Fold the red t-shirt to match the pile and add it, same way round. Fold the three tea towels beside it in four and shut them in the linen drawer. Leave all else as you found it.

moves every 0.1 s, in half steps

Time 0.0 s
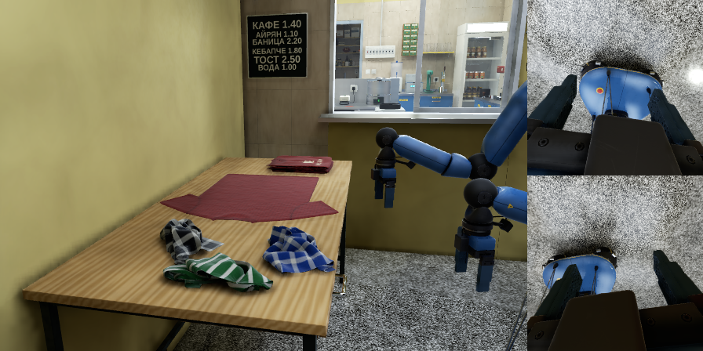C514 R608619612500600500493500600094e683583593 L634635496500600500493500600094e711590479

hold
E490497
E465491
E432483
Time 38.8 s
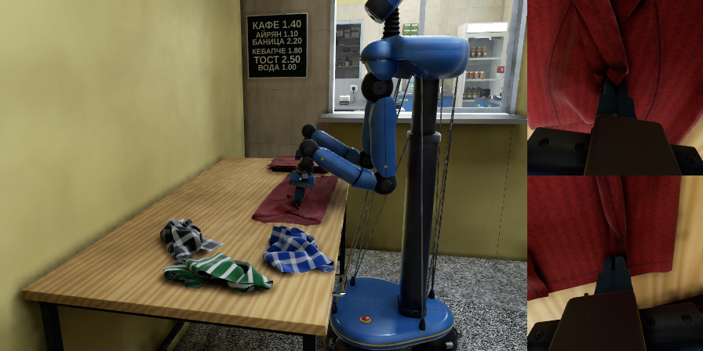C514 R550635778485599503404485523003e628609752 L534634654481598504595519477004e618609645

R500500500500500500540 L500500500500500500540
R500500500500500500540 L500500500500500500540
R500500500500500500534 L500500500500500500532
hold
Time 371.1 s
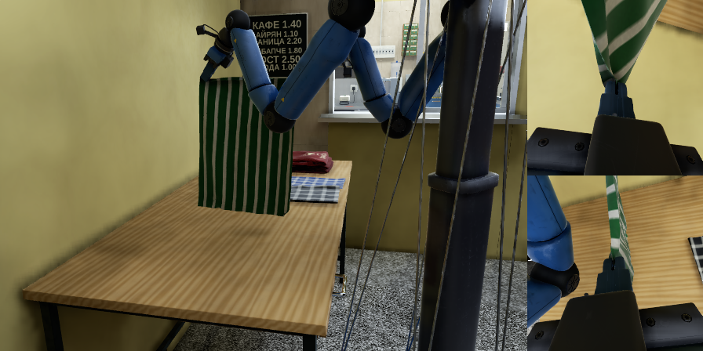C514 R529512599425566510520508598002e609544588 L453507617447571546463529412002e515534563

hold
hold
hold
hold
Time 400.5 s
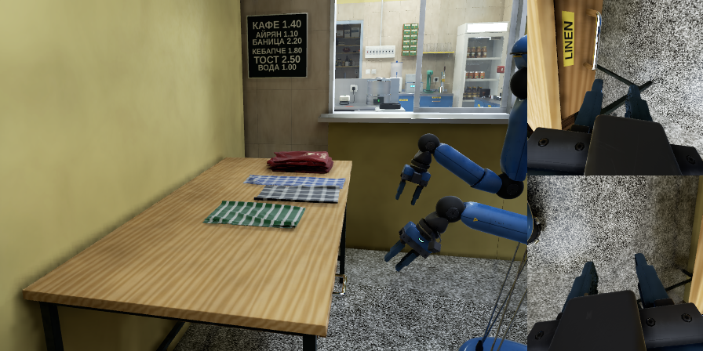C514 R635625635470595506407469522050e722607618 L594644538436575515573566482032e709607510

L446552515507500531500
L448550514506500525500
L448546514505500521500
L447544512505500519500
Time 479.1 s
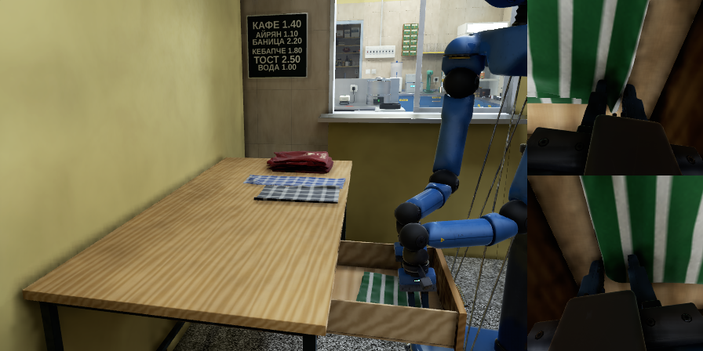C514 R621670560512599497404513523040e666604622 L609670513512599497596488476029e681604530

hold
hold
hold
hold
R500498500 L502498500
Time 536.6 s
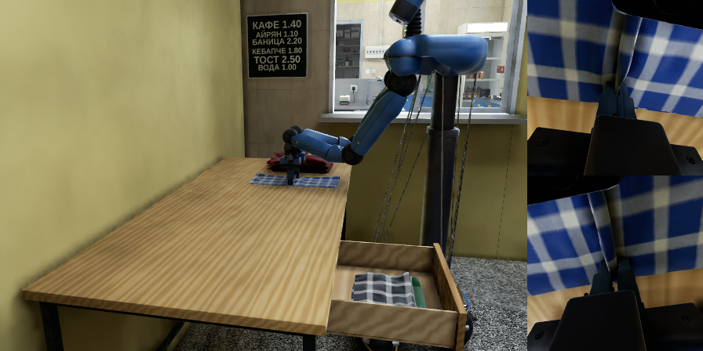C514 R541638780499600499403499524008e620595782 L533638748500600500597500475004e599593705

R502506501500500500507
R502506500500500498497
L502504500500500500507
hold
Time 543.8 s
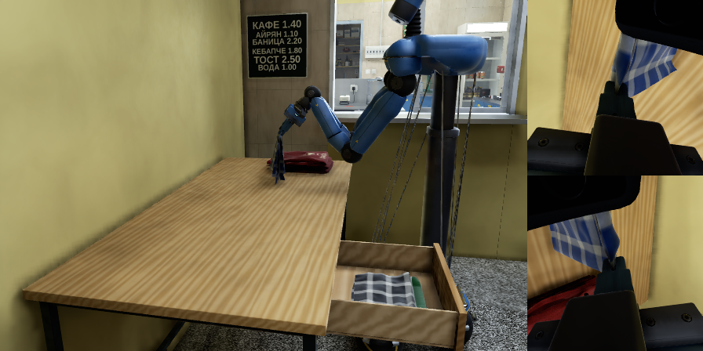C514 R523575775435576504424435504003e613591777 L521575743436577504577564494004e599591709

hold
B500501501
B500503506
B501507517
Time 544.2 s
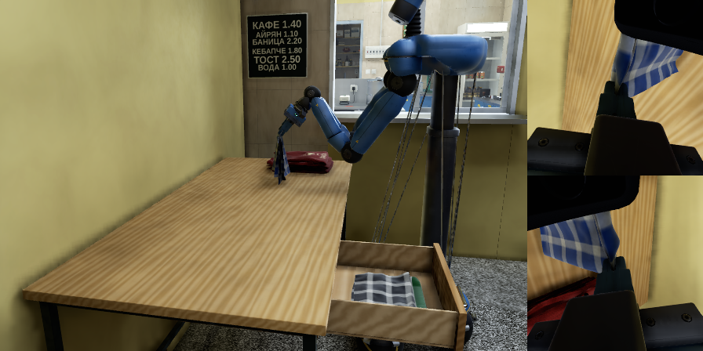C514 R522575772435576503424435503003e613591776 L520575740436577503577564495004e599591708

B503512530
B505516542
B505520551
B506524560
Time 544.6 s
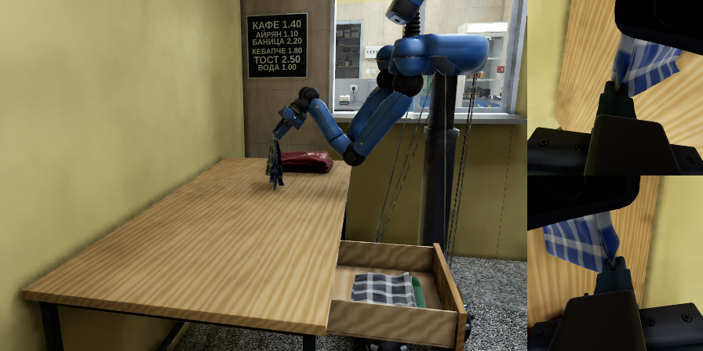C514 R513575744436576494424435493003e604591763 L516575712436577495577564506004e598591693

L502498498 B506526567
B506527571
B506529574
B506529575
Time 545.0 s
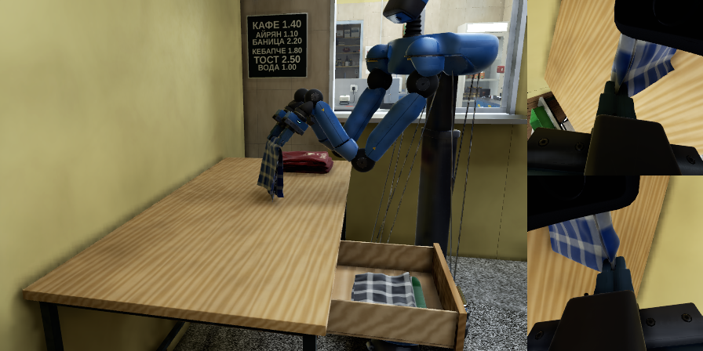C514 R508575697438576480428435476003e592591736 L518575666439577481573564523004e602591667

B506529574
B506527571
B506525565
B505522558
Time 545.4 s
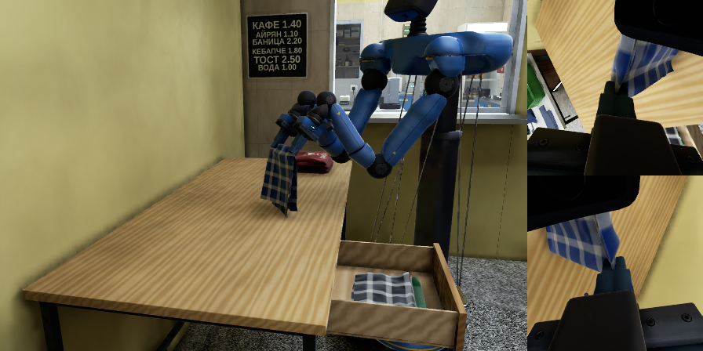C514 R513575651444576468434435461003e587591707 L529575623444577469567564538004e611591642

B505519549
B504515539
B503510527
B501505515
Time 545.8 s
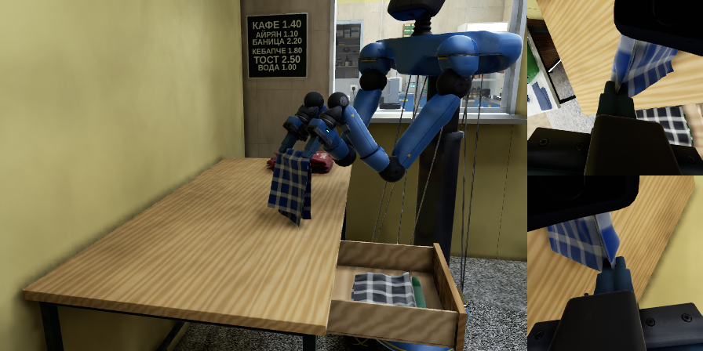C514 R519575629447576462439435455003e587591690 L538575603448577463562564545004e619591628

B501502507
B504501510
B510502521
B516505535
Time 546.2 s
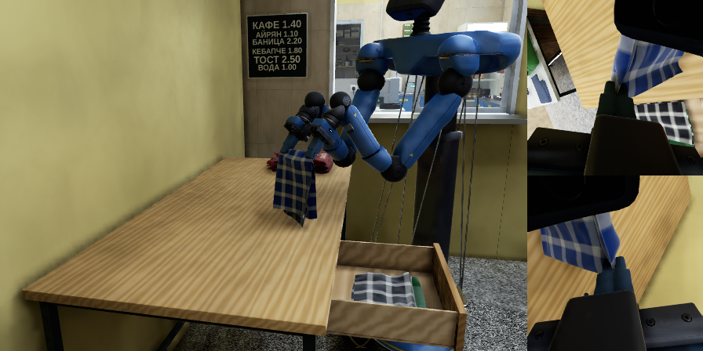C514 R520575622449576459441435452003e585591686 L540574597450576459560564547004e620591625

B520508546
B524509555
B527510563
B529511569
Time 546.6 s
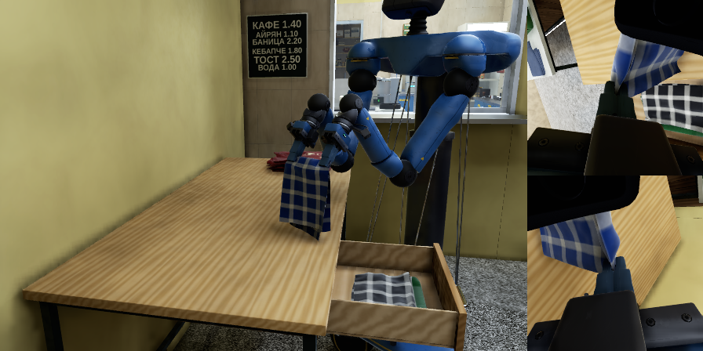C514 R526575587458576451451435442003e579591664 L550575566458577452551564558004e624591610

B530512573
B531512575
B531512575
B530511573
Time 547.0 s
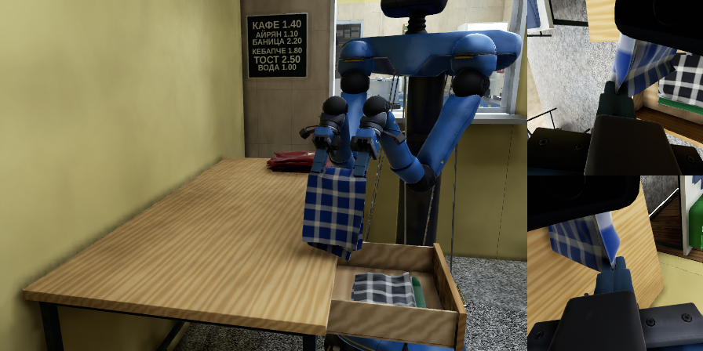C514 R543575547470576443465435432003e577591634 L572575532470577443536564568004e633591592

B528511569
B526510562
B523508553
B518506544
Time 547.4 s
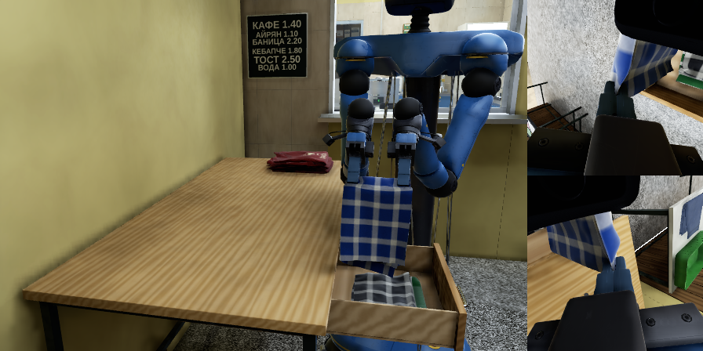C514 R563575518481576438478435427003e581591609 L594575509481577439523564573004e643591578

B513505533
B509503521
B504501509
hold
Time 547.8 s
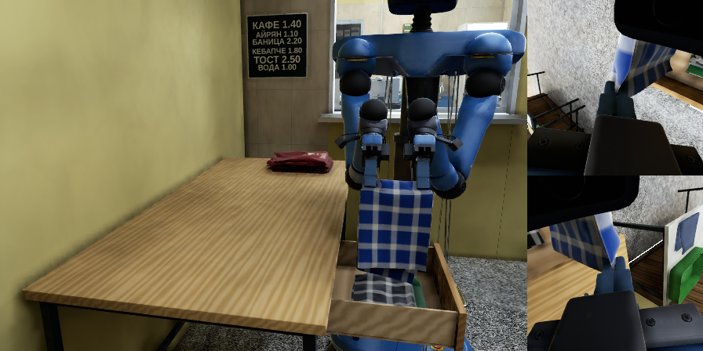C514 R570575510484576437482435426003e583591600 L601575503484577438519564574004e648591574

hold
hold
hold
hold
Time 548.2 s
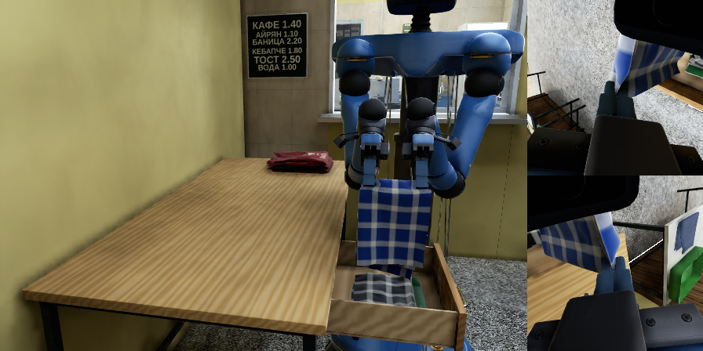C514 R570575511484576437482435426003e583591600 L601575503484577438519564574004e648591574

hold
hold
hold
hold
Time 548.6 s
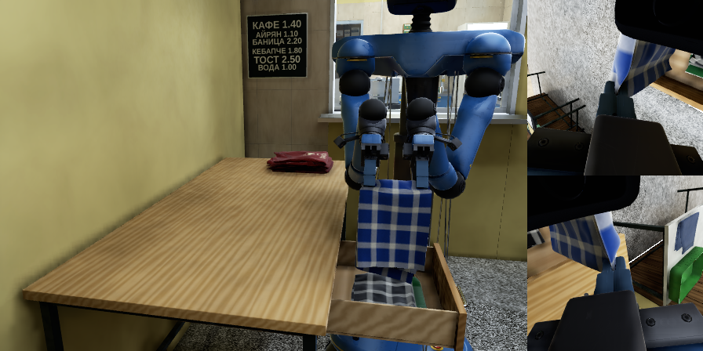C514 R570575511484576437482435426003e583591600 L601575503484577438519564574004e648591574

hold
hold
hold
hold
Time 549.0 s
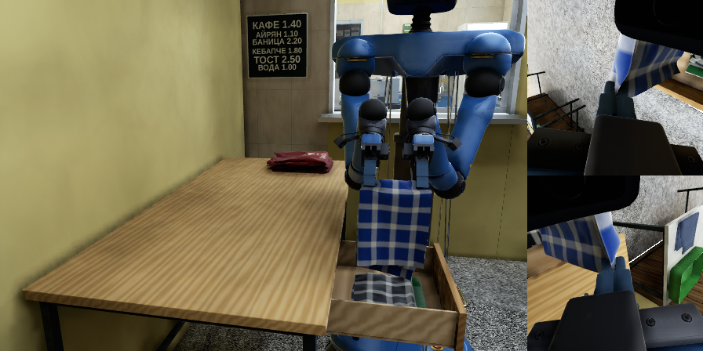C514 R570575511484576437482435426003e583591600 L601575503484577438519564574004e648591574

hold
hold
hold
hold
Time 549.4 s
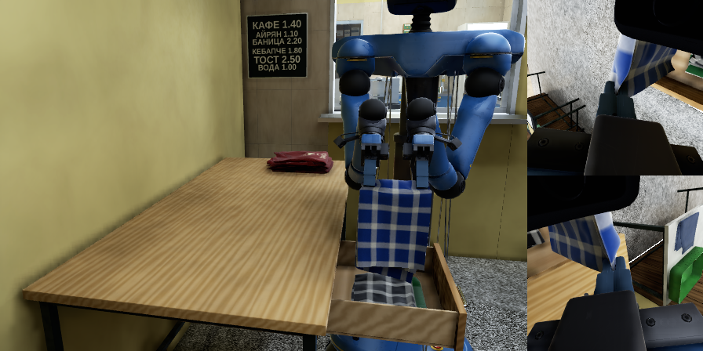C514 R570575511484576437482435426003e583591600 L601575503484577438519564574004e648591574

hold
hold
hold
hold
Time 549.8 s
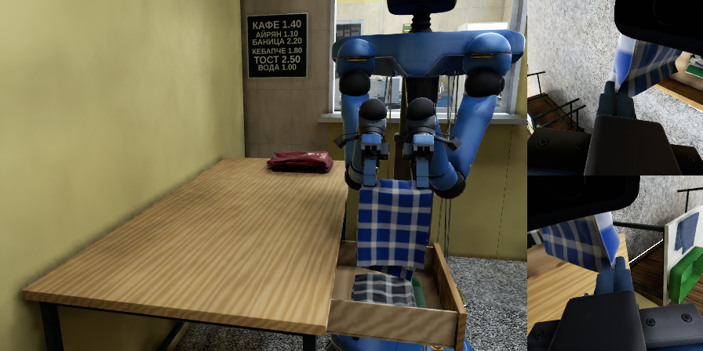C514 R570575511484576437482435426003e583591600 L601575503484577438519564574004e648591574

R501508502504500498500 L501508502504500498500
R501520502508500499500 L501520502508500499500
R499536503513500499500 L501536502513498499500
R499548503518500496500 L502550504518498496500
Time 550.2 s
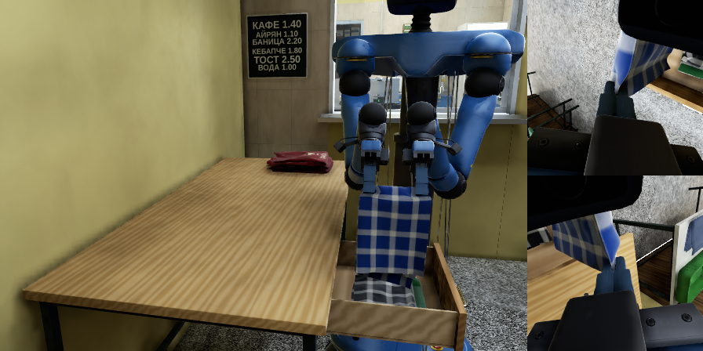C514 R570581511485581443481441421003e583591600 L601581503486581444520558579004e649592574

R499556503522498495500 L502558504522500495500
R500560504524498494500 L502560504522500495500
R500562504524500494500 L502560505522498495500
R500560504522500495500 L502560505522498495500
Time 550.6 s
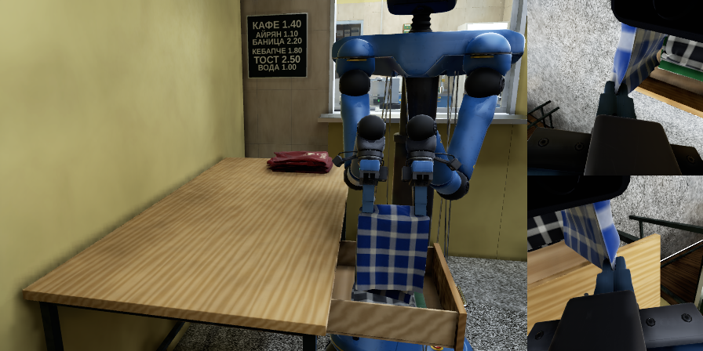C514 R570595512489590458479457412003e582590600 L601594504490590458521543588004e651592573

R500556504522500495500 L502558505522500495500
R500552504519500494500 L502554505520500496500
R500538504515500495500 L502540504516500497500
R499524503510500498500 L501524502510500498500
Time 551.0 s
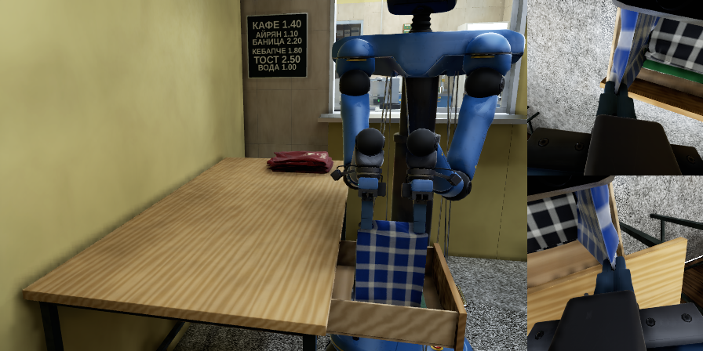C514 R570605513493595470478470407003e582590599 L602605505493595471523530593004e652592572

R501510502 L500510500
hold
L501498502
hold
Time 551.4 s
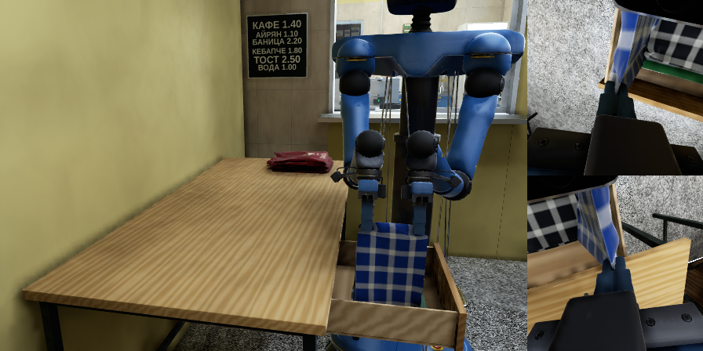C514 R570606513493595471478470407003e581590599 L602606505493595471523530593004e652592572

hold
hold
R497500499
L497498499
hold
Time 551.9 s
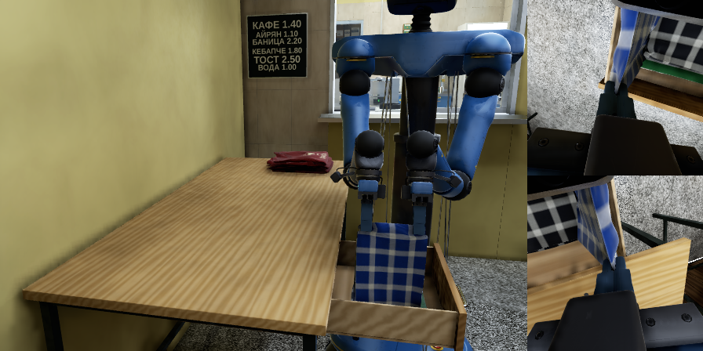C514 R569606513493596471478470407003e581590599 L601606505493595471523530593004e652592572

hold
R500498500
hold
hold
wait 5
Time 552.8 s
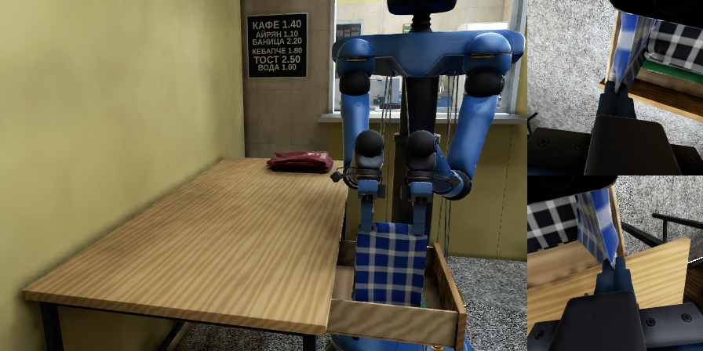C514 R569606513493595471478470407003e581589599 L601606505493595471523530593004e652592572

R503502501502500499500 L504502500502500499500
R507506501 L509506500
R514512502504500500500 L514512502504500498500
R516518506506500499500 L518518505505500498500
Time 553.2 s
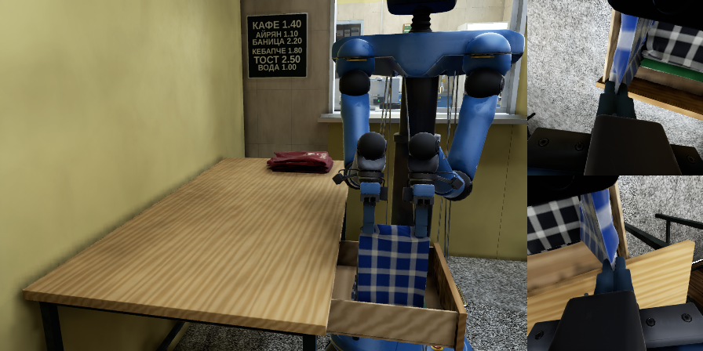C514 R572608513494596474478473406003e582589599 L603608505494596473523528593004e653593572

R511518510 L513520510506500499500
R505520515504500498500 L505520515504500500500
R499520522505500498500 L500520524504498498500
R494522531506500499500 L496520530505500498500
